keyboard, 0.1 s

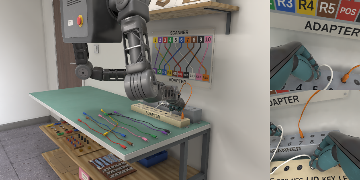R 216 374 1258, -25 76 60, 92 0 39, 0, tips 18 39 124, 19 53 126, 7 45 63, -10 43 56. L 209 334 1434, 55 77 -33, -52 0 -85, 0, tips 17 -39 124, 20 -54 126, 6 -44 64, -10 -43 57. Base. Camera 444, 0 20 98, 100 0 0

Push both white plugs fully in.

R> r1 s1 z5 thumb -1 -8 1 index 0 8 1 middle 0 -2 3 ring 0 2 2 L> a1 r1 z6 thumb -1 8 1 index -2 -11 1 middle 0 0 1
